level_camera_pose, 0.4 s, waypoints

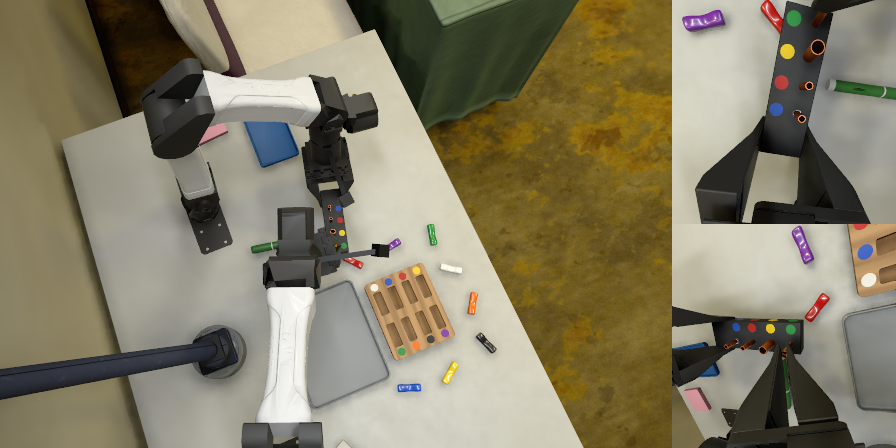R -3 955 234, 12 92 37, 28 32 -90, 7. L -14 993 335, 3 95 -30, -99 -2 -15, 40. Camera 1061, 0 96 28, 100 0 0
R499739309512592537528532410007 L496748334503595470401498485040

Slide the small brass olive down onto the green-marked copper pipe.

R499739309515595527529522407000 L497748334503595470401498485030
